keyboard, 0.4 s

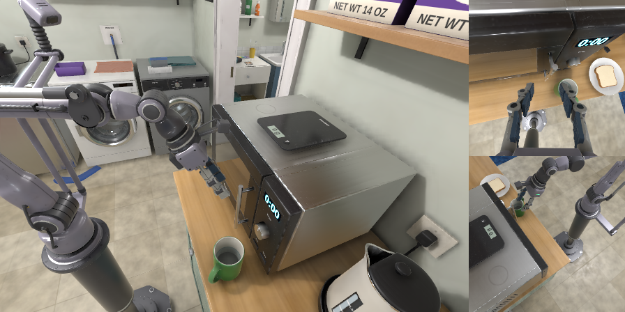R -8 389 369, 54 84 1, 19 -11 -98, 50. Camera 1531, 4 63 78, 100 -7 0

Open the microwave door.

> d6 f9 s3 i6 e9 l1
